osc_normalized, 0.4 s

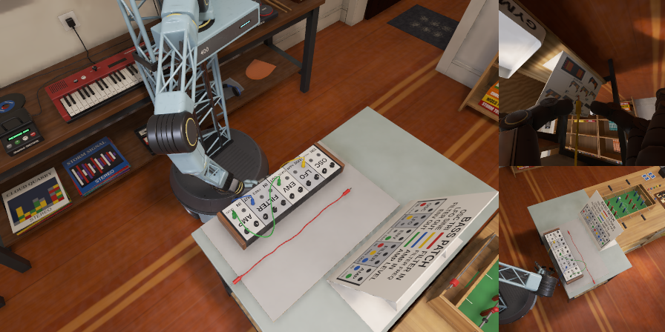R 490 -93 504, 54 47 -70, -65 76 1, 26, tips 0 -26 158, 30 124 157, 0 24 160, -30 125 157. Base. Camera 941 -616 1787, -42 39 -82, 74 67 -6

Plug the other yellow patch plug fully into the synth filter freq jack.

[0.061, 0.038, -0.002, 0.000, 0.000, 0.000, 0.65, 0.000, 0.000, 0.000, 0.000, 0.000, 0.000, 0.000, 0.000, 0.000, 0.000, 0.000, 0.000, 0.000, 0.000, 0.000]
